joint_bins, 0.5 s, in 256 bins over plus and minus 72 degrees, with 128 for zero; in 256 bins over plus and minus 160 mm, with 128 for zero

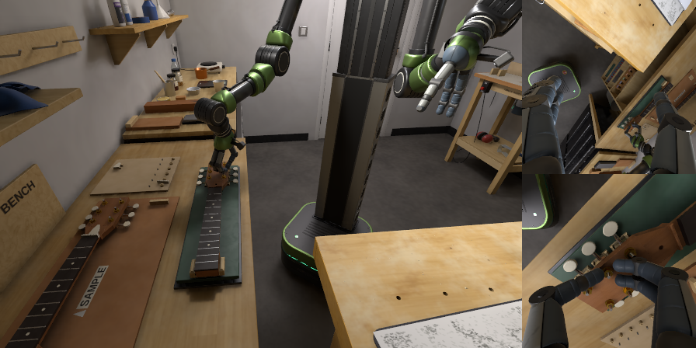R joints 1 28 53 -3 -112 -7, 585 -233 53, 15 1 -99, 98 9 15, 12, tips 0 -15 130, 12 14 130, -12 15 131. L joints 32 -4 141 40 -92 148, 441 323 348, 27 -9 -96, 91 -31 29, 126, tips 0 75 145, 12 -74 147, -12 -74 147. Torso joints 831. Base. Camera 1137 335 557, -67 -49 -56, -58 81 -2

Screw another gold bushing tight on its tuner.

124 115 148 92 164 26 23 128 128 128 128 128 128 128 128 128 128 128 128 128 128 128 255 128 128 128 128 128 128 128 128 128 128 128 128 128
